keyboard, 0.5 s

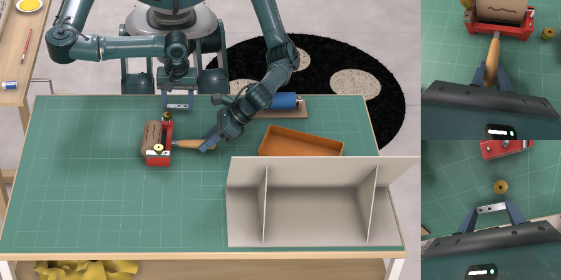R -73 1319 1529, 0 100 -1, -100 0 2, 61. L 3 1325 1374, -69 72 -12, 2 18 98, 25. Base. Camera 1344, 1 69 72, 100 -2 0

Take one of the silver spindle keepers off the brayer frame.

R> f11 x9 L> x25
